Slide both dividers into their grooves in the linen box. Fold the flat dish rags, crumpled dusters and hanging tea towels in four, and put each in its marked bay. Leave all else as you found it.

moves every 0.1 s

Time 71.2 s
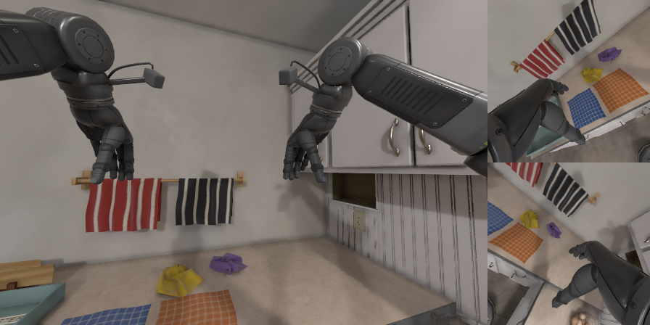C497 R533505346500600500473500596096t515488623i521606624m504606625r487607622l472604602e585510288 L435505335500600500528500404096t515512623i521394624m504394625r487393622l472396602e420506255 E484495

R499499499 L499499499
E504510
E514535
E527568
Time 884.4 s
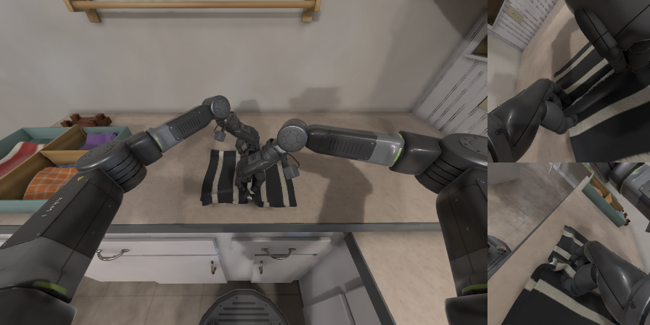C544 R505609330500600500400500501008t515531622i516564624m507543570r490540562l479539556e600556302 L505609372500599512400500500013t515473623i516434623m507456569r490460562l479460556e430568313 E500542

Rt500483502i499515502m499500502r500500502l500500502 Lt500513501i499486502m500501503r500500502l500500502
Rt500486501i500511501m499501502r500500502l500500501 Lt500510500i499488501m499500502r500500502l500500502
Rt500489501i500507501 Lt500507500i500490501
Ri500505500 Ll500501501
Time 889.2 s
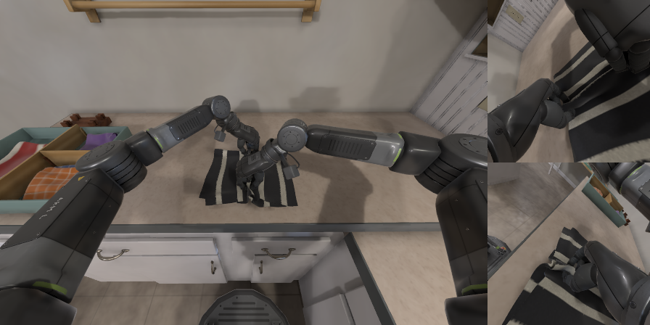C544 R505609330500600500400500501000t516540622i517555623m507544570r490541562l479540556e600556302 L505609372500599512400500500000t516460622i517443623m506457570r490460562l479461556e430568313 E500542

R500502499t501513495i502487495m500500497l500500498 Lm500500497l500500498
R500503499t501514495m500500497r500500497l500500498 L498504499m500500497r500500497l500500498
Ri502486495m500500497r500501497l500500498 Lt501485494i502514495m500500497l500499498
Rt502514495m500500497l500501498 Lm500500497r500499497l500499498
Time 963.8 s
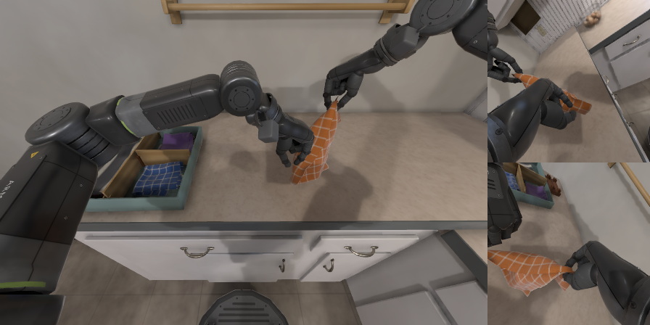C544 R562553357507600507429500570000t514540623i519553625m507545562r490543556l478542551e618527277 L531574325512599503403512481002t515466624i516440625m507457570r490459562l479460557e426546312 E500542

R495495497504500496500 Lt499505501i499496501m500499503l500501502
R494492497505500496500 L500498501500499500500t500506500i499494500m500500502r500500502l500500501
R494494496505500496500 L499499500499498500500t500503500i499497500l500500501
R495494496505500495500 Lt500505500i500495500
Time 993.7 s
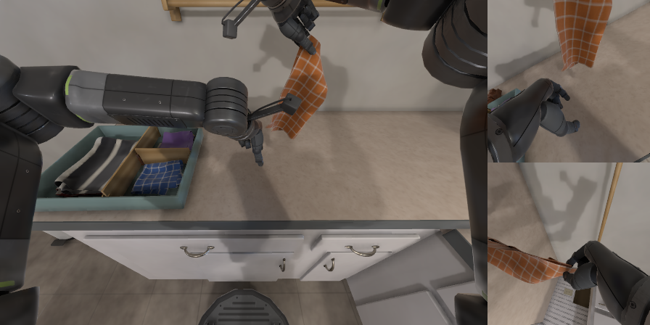C544 R542523370576565494508500600000t513541623i519553625m507545562r490543556l478542551e557503294 L512578337530595500495502400031t515485624i515421625m507456574r490460566l478461559e418528304 E500542

L488493504501492486500
L489493505501492486500
L491493505501492486500
L492494506502492486500
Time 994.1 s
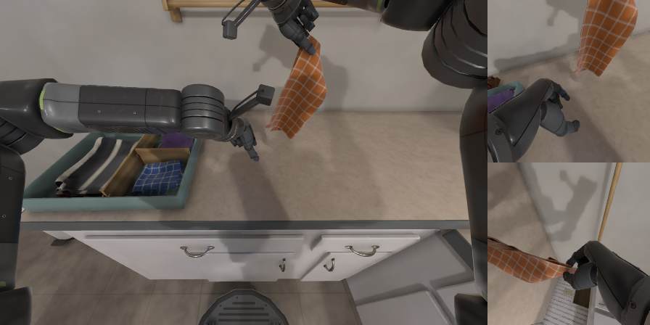C544 R542523370576565494508500600000t513541623i519553625m507545562r490543556l478542551e557503294 L508576340547588506506503400031t515485624i515421625m507456574r490460566l478461559e409532301 E500542

L494494507502492486500
L495494508502492486500
L495494509502492486500
L496495510502492486500e489512497
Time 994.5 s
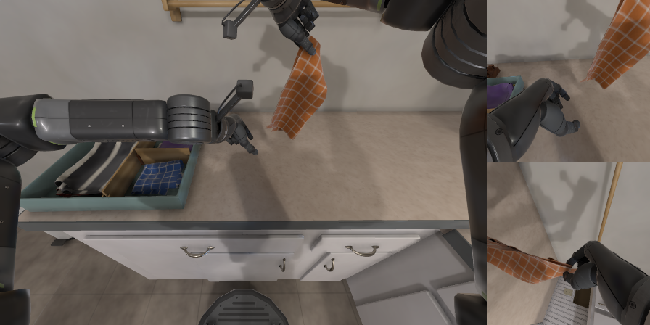C544 R542523370576565494508500600000t513541623i519553625m507545562r490543556l478542551e557503294 L506573344562578514517504402031t515485624i515421625m507456574r490460566l478461559e403538300 E500542

L497495510502493486500
L498495510502493487500
L499495511502493486500
L499495512502492486500
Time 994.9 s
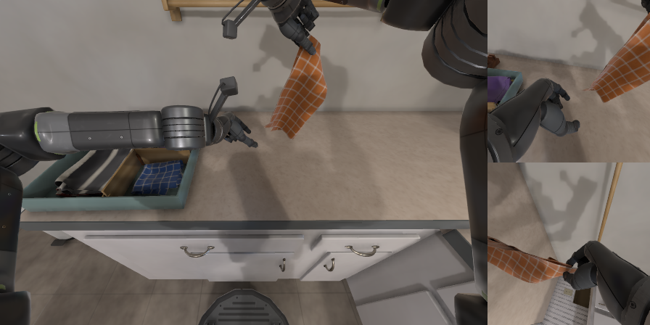C544 R542523370576564494508500600000t513541623i519553625m507545562r490543556l478542551e557503294 L506571348573565522527502404031t515485624i515421625m507456574r490460566l478461559e401543299 E500542

L500495512503492486500
L502495513503493486500
L510496517505493485500
L519496521506493484500
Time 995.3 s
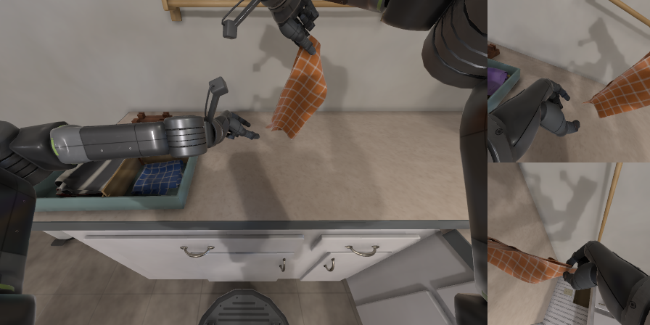C544 R542523370576564494508500600000t513541623i519553625m507545562r490543556l478542551e558503294 L507569355581549532537499407031t515485624i515421625m507456574r490460566l478461559e401551301 E500542

L527497521506494487500e527531517
L530498520505495490500e531534517
L529502517e531532514
L526506513e527523511
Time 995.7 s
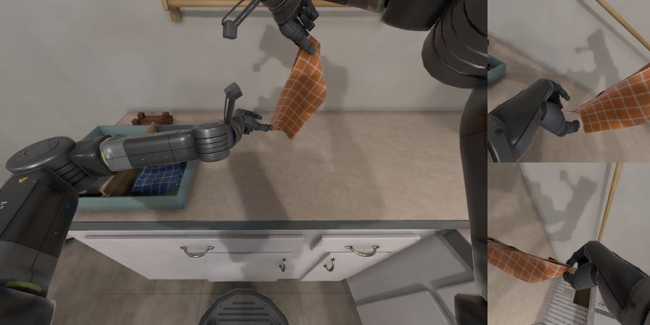C544 R542523370576564494508500600000t513541623i519553625m507545562r490543556l478542551e557503294 L517569363585535540542500409031t515485624i515421625m507456574r490460566l478461559e412562307 E500542

L521507509
L515507505
L509503502
hold
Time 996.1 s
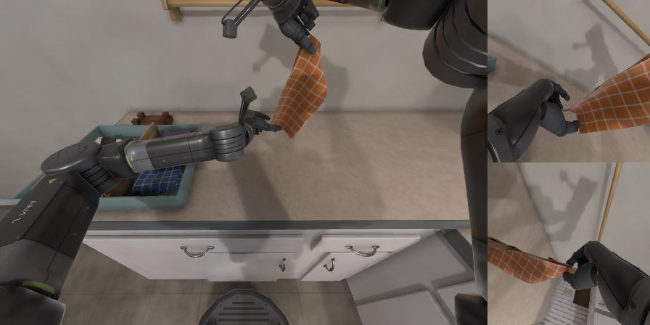C544 R542523370576565494508500600000t513541623i519553625m507545562r490543556l478542551e557503293 L524571366585535540543500410031t515485624i515421625m507456574r490460566l478461559e418566309 E500542

hold
hold
hold
hold
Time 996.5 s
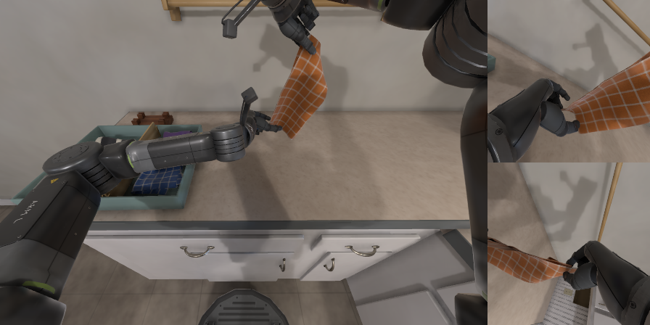C544 R542523370576565494508500600000t513541623i519553625m507545562r490543556l478542551e557503294 L524571366585535540543500410031t515485624i515421625m507456574r490460566l478461559e419566309 E500542

hold
hold
hold
hold
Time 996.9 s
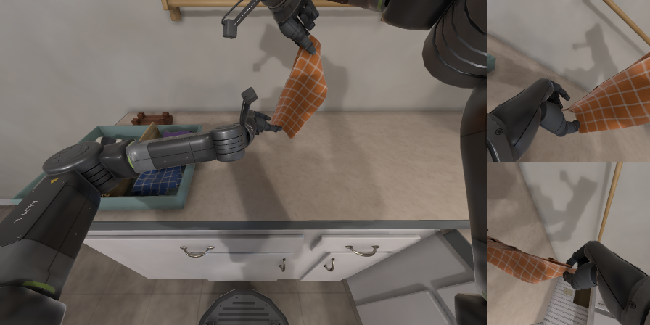C544 R542523370576565494508500600000t513541623i519553625m507545562r490543556l478542551e557503294 L524571366585535540543500410031t515485624i515421625m507456574r490460566l478461559e419566309 E500542

hold
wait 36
Lt500499500i500501500
Lt500498500i500502500
Lt501492499i501508499m500500499r500500498l501500499
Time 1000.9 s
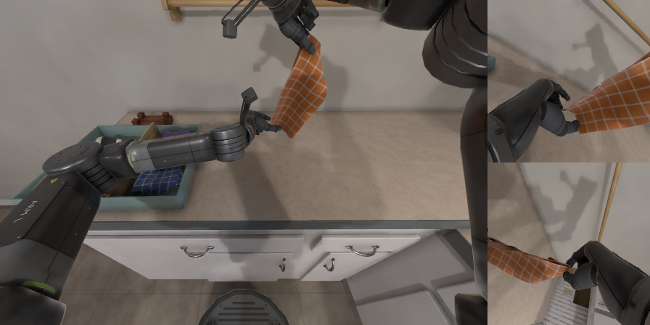C544 R542523370576565494508500600000t513541623i519553625m507545562r490543556l478542551e557503294 L524571366585535540543500410031t515484624i515422625m507456574r490460566l478461559e419566309 E500542

Lt500497500i500503500m499500500r500500499l501500500
Lt501491499i501509499m500500498r500500498l500500499
Lt500501500i499500500m500500501r500500501l500500501
Lt500495499i500506499m500500499r500499500l500501500
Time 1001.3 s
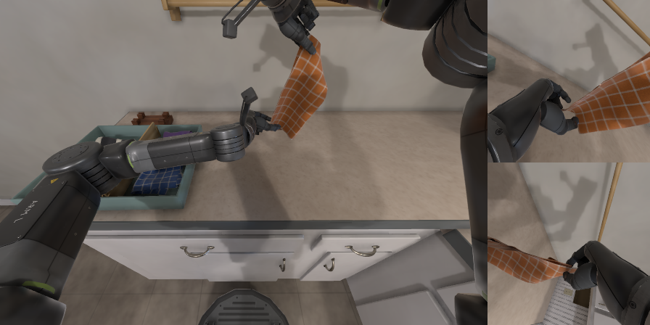C544 R542523370576565494508500600000t513541623i519553625m507545562r490543556l478542551e557503294 L524571366585535540543500410021t515478624i516428625m506456573r490460565l479461559e419566309 E500542

Lt499501501i499500501m500500501r500500501l500500501
Lt500498500i500503500
Lt501492499i501508499m500500498r500500498l500499498
Lt500501500i500501500m500500501r500500501l501500500
Lt500501500i500499500r500500501
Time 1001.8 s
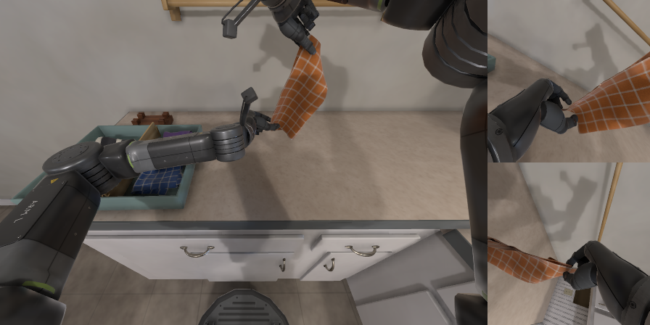C544 R542523370576565494508500600000t513541623i519553625m507545562r490543556l478542551e557503294 L524571366585535540543500410013t516474623i516434625m506457572r490460565l478460558e419566309 E500542

Lt500497500i500503500m500500501r500500501l501500500
Lt500499500i500502500m500500501l500500501
Lt500497501
Lt500498500i500502500l500501500
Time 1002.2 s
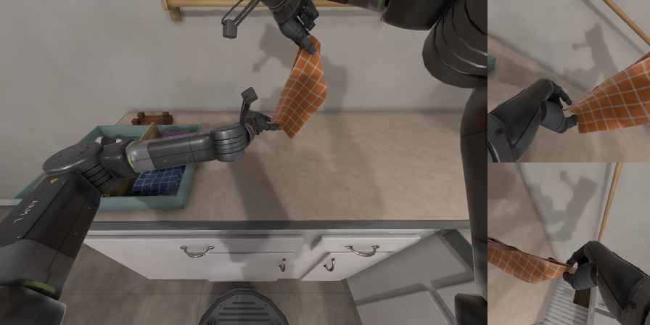C544 R542523370576565494508500600000t513541623i519553625m507545562r490543556l478542551e557503294 L524571366585535540543500410013t515474624i516434625m507457574r490460566l479461560e419566309 E500542

Lt500491498i501508498m500500497r500500497l500500498
Lt500499500i499500500m500499500r499500500l501500500
Lt500494499i500505499m500500499r500500499l500500499
Lt499502501i499497501m500500502r500500502l500500501
Lt500499500i500501500m500500501r500500501
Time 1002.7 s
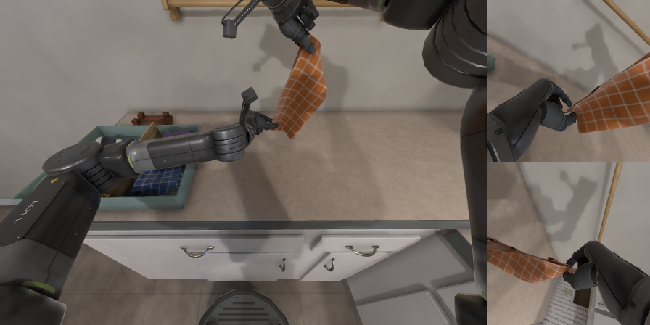C544 R542523370576565494508500600000t513541623i519553625m507545562r490543556l478542551e557503294 L524571366585535540543500410005t515468623i516439624m507457573r490460565l479461559e419566309 E500542

Lt500494499i501506499m500500498r500500499l500500499
Lt500499500i500501500m499500500r500499500l500500501
Lt501493498i501506498m500500498r500500498l500500499
Lt500504501i499495501m500500502r500500501l501500501
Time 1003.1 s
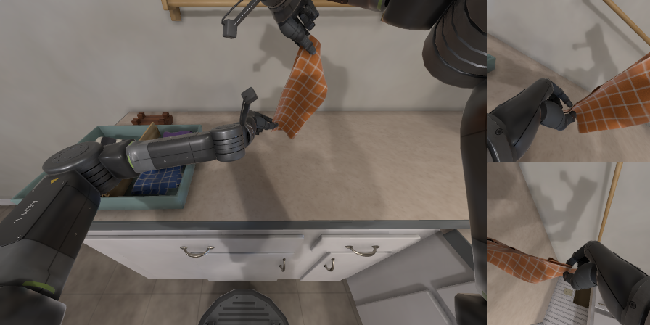C544 R542523370576565494508500600000t513541623i519553625m507545562r490543556l478542551e557503294 L524571366585535540543500410001t515465623i516441624m506457573r490460565l478461559e419566309 E500542

Lt500503501i500497501m500500501
Lt500498500i500502500m499500500r500499500l501500500
Lt501489497i502511497m500500497r500500497l500500497
Lt501485495i502515495r500500497l501500497
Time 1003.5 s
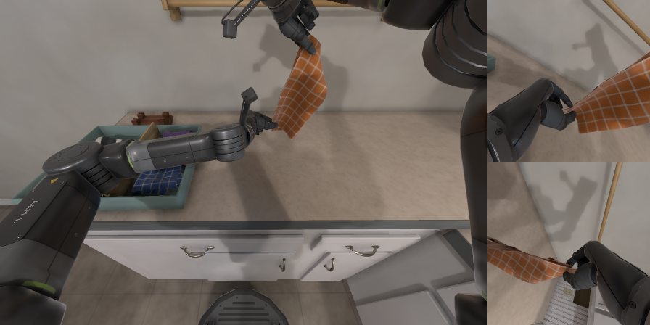C544 R542523370576565494508500600000t513541623i519553625m507545562r490543556l478542551e557503294 L524571366585535540543500410000t516463623i517444624m506457573r490459565l479461558e419566309 E500542

Lt499503501i499496501m500500502r500500501l500500501
Lt500499500i499500500m500500501r500500501l500500501
Lt501492498i501506498m500500498r500499499l500499499
Lt501488496i502511496r500500497
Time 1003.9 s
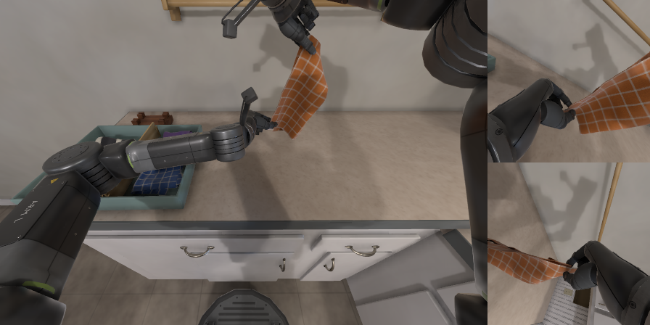C544 R542523370576565494508500600000t513541623i519553625m507545562r490543556l478542551e557503294 L524571366585535540543500410000t516460622i517445623m506457572r490460564l479461558e419566309 E500542

Lt501489496m500500497l501499497
Lt501489496i502510496m500500497r500500497
Lm500500497l500500498
Lm500500497r500500497l500500498
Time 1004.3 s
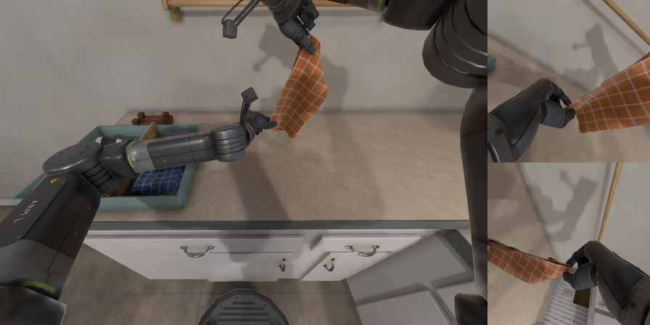C544 R542523370576565494508500600000t513541623i519553625m507545562r490543556l478542551e557503294 L524571366585535540543500410000t516460623i517445623m506456567r490459560l479460554e419566309 E500542

Lm500500497l500500498
Lm500500497r500499497l500499498
Lm500500497l500499498
Lm500499498
Lm500499498r499499499l500499499
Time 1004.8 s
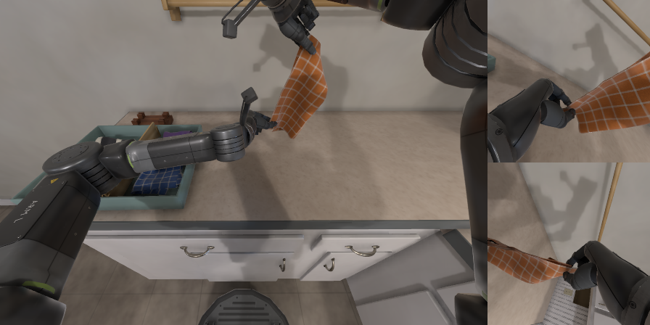C544 R542523370576565494508500600000t513541623i519553625m507545562r490543556l478542551e557503294 L524571366585535540543500410000t516460623i517445623m507456564r490459557l478459552e419566309 E500542

hold
Lr499499499
Lr500499499
hold
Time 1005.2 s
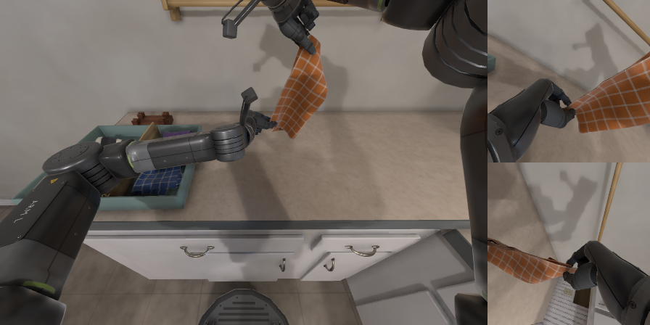C544 R542523370576565494508500600000t513541623i519553625m507545562r490543556l478542551e557503294 L524571366585535540543500410000t516460623i517445623m507455563r490458556l478458551e419566309 E500542

hold
hold
hold
hold
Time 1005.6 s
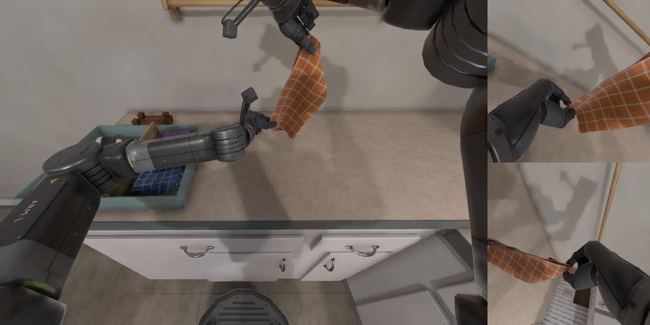C544 R542523370576565494508500600000t513541623i519553625m507545562r490543556l478542551e557503294 L524571366585535540543500410000t516460623i517445623m507455563r490457556l478458551e419566309 E500542

hold
hold
hold
hold
